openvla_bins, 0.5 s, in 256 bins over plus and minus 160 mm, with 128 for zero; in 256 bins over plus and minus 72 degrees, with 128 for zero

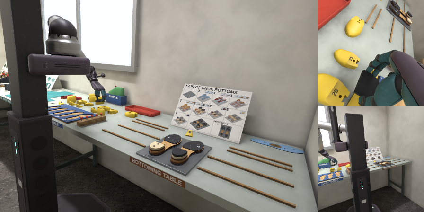R -433 -48 1316, -7 97 23, 78 19 -59, 49, tips 15 12 125, 24 75 125, 6 75 125, -10 41 60, -21 40 55. Base. Camera 378, 7 -97 -23

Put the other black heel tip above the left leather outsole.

191 149 58 127 127 128 90 128 128 128 128 128 128 128 128 128 128 128 128 128 128 128 128 128 128
